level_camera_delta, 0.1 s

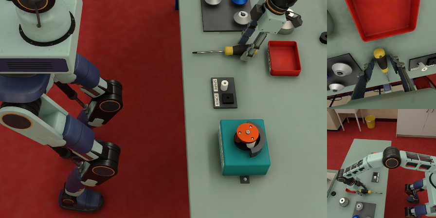R 262 1104 940, -32 95 -1, 3 0 -100, 55. Base. Camera 1891, 0 84 54, 100 -1 0

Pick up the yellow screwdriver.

R500500500500500499500
